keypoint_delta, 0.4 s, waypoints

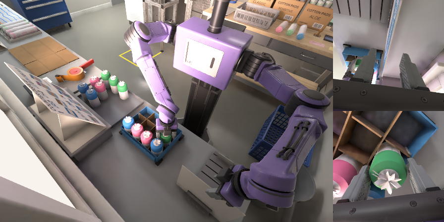R 30 707 419, 0 100 0, 100 0 9, 67. L 179 538 141, -25 95 21, -64 0 -77, 45. Base. Camera 808, 4 77 63, 100 -5 0

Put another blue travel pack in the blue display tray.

R479424513492500500508500501 L500500500
